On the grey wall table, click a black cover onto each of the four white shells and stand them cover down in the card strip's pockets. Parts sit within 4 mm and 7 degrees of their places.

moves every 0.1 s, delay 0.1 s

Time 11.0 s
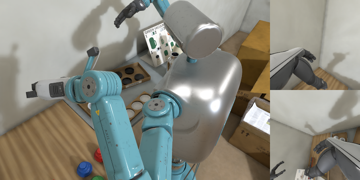C544 R487590457472506404428564525066t515506624i521587626m504588625e558627521 L440596355468568566594515531082t515501625i521404626m504404625e506612277

R506506496485498488500 L480520521494505501500
R506505496486498488500 L482521521494505501500
R506504497486498488500 L483521521495505500500
R506504497486498488500 L484522521495505500500
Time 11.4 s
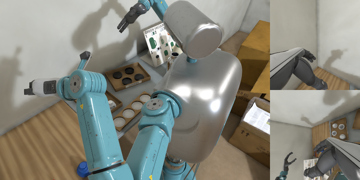C544 R489592455474489404440580508067t515505625i521588626m504588625e559632521 L432605364472573562596518522083t515502625i521404625m504404625e496611280

R506505498486498488500 L485523521495505500500
R507504498486499488500 L486523522495504500500
R507503499487499487500 L486523522495504500500
R506503499487498487500 L486523521495504500500
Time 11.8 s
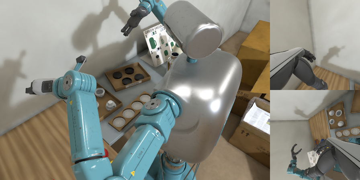C544 R492593454472474408455589489067t515505625i521588626m504588625e561636521 L426615373477578558597519514083t515502625i521404625m504404625e485613284

R505503499487498487500 L487524521495504500500
R506503500487498487500 L488524521495504500500
R506503500487498487500 L490525522495505500500
R506503500487499487500 L492526522495505500500
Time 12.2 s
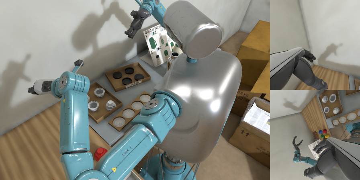C544 R495594454468462413474592470067t515505625i521588626m504588625e563640521 L421626382481582553598519506083t515502625i521404625m504404625e472621291

R506502501487499487500 L493526521495504499500
R506502501487498487500 L493526521495504499500
R505502501487498486500 L493526521495504500500
R505502502488498486500 L493526521495504500500
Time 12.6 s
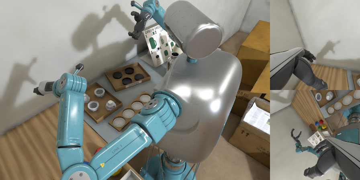C544 R497594455461453421493587452067t515505625i521588626m504588625e566644521 L418637391485586548598518498083t515502625i521404625m504404625e463630300

R505502502488498486500 L494526521495504499500e487515519
R505502502488498486500 L496527522495504499500
R505502503488497486500 L497527522496504500500
R505501503488497487500 L499527521496504500500
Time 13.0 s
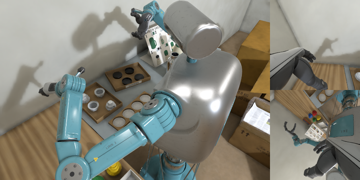C544 R499595456453448429512576437067t515505625i521588626m504588625e570647521 L416649400489590542598517490083t515502625i521404625m504404625e457638309

R504502503488498487500 L500527521495504499500
R504502503488498486500 L501527521495504499500
R505502503488497486500 L501527521496504499500
R504502503488497486500 L501527521496505499500
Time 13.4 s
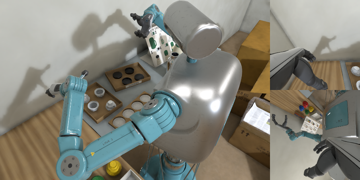C544 R500596458444447436529560425067t515505625i521588626m504588625e573650521 L416661409492593537597515483083t515502625i521404625m504404625e453645317

R504503504489497486500 L501527521496505499500
R503503504489497486500 L503527521495504499500
R503502504488497486500 L504527521495504499500
R503503504488497485500 L506526521496505500500
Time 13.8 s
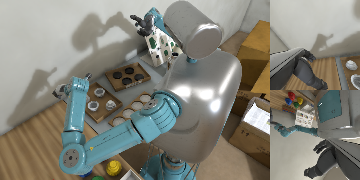C544 R501597459436449443542538418067t515505625i521588626m504588625e577652521 L417673418496595530596512476083t515502625i521404625m504404625e452651326

R503503505489496485500 L507526520496505500500
R503503504489496486500 L508526520495505499500e499509518
R502503505488497486500 L508526520496505499500e499508519
R502504505488496486500 L509525521496505499500e500509519
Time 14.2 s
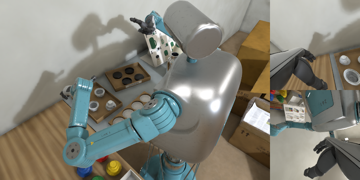C544 R502598461428454448552513416067t515505625i521588626m504588625e581654520 L420684426499597524594509468083t515502625i521404625m504404625e451656334

R502504505488496486500 L510525521495505499500
R502503505488496486500 L513523521495505499500
R502504505489496486500 L516522521495506499500
R501504504489496486500 L517520520495507499500
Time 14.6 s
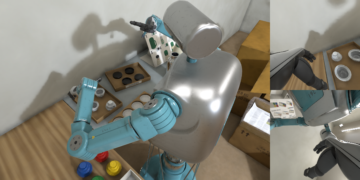C544 R503600464422461451557486419067t515505625i521588626m504588625e585656520 L425694435502599517592505460083t515502625i521404625m504404625e451660343

R501505504488495486500 L517520520495507499500
R501505505488495486500 L514520518496505499500
R501505505489496487500 L509521516497504500500
R500504504490496488500 L504518512
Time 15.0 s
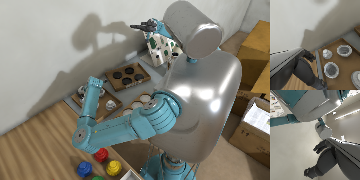C544 R503603466418470452557461428067t515505625i521588626m504588625e589657519 L431703443505599510588500452083t515502625i521404625m504404625e453663352

R500503503492497490500 L501514508
R500502502495498494500 L499508504
R500501502497499497500
R500501501
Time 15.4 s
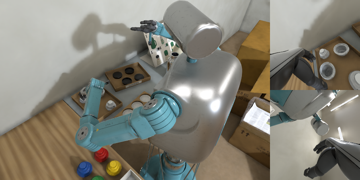C544 R503604467416475451554447435067t515505625i521588626m504588625e592657519 L432708446505599509587500451083t515502625i521404625m504404625e455666356

L500500500
hold
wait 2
R500500500499499499500 L500502502
R500501501498499497500 L500505505
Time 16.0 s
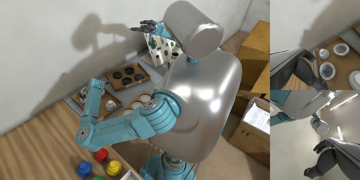C544 R503604467416475451554446435067t515505625i521588626m504588625e592658519 L432708446505599509587500451083t515502625i521404625m504404625e455666356

R500503503494498493500 L501511510
R500505504491496490500 L502517513
R499506504489495488500 L502523510e505505510
R498507505488495487500 L501526505
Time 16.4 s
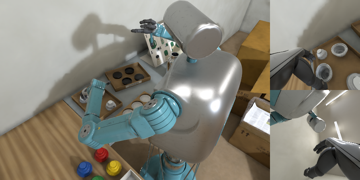C544 R503606468416480450550434444067t515505625i521588626m504588625e593658518 L433714450505599509587500451083t515502625i521404625m504404625e456668359

R499507504488495487500 L499523502
R499507504488495487500 L500519500
R499508505488495487500 L500512500
R498509505488494487500 L500506500
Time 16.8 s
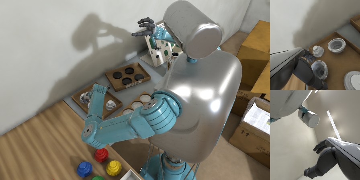C544 R503609470417487446538416461067t515505625i521588626m504588625e596659517 L432723451505599509587500451083t515502625i521404625m504404625e458670361

R498508504488494487500 L500502500
R497508504488495487500
R498508504488495488500
R498508504489495489500
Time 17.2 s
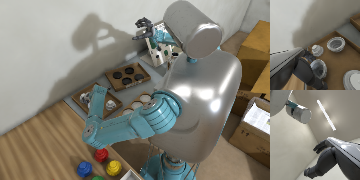C544 R502613472419493441523405480067t515505625i521588626m504588625e599659517 L433724451505599509587500451083t515502625i521404625m504404625e459671361

R498506503493497492500
R499503501496498496500
R500501500498499498500
hold
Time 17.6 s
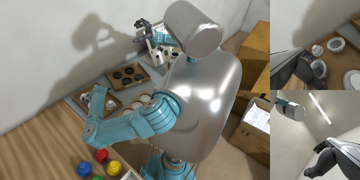C544 R501615473422495438515402490067t515505625i521588626m504588625e601660516 L433724451505599509587500451083t515502625i521404625m504404625e459671361

hold
Lt500498500i500504500m500503500
R500501500499500499500 Lt500496500i500506500m500505500
R499503501496499497500 Lt500496500
R498505502494497495500 Lt500496500i500506500m500505500
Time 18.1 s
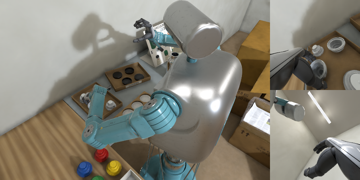C544 R501616473422495438513401492067t515505625i521588626m504588625e601660516 L432724451505599509587500451076t515499625i521409625m504408625e459671361

R497507502492496493500 Lt500496500i500506500m500505500
R497507502491496491500 Lt500496500i500506500m500505500
R497508503491496491500 Lt500496500i500506500m500505500
R498508503491496491500 Lt500501500i500501500m500505500
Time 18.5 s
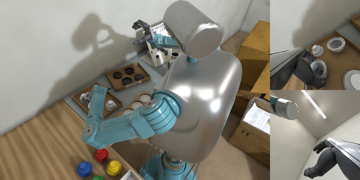C544 R500619474425496434502400504067t515505625i521588626m504588625e602660516 L432724451505599509587500451066t515496625i521415625m504413625e459671361

R498508503490496491500 Lm500505500
R497508502490496491500 Lm500500499
R496509502490496491500 Lt500492500i500504500m500500499
R497509502490496491500 L500499500t501485500i500508500m500502500
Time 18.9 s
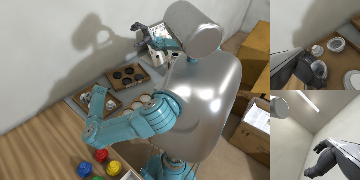C544 R499622475428496430488402519067t515505625i521588626m504588625e603661515 L432724451505599509587500451066t515497625i521415625m504416625e459671361

R497510502490496492500 L500493500t501482500i500511500m500505500
R496510502490496492500 L500486500
R496510502490496491500 L500475500500499499500t500484499i500512499m500507499
R496510502490496491500 L501466500500499498500
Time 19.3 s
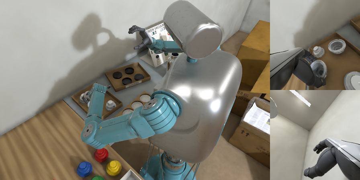C544 R498626475432493427474409532067t515505625i521588626m504588625e604662514 L433720451505599509587500451061t515493625i521417626m504416625e458670361

R497510502490496492500 L503466500501497495500
R496510502490496492500 L506470500502495492500t501484499i499511499
R496510501489496491500 L508477500504493489500e495493500
R496510501489497491500 L510482501505491486500
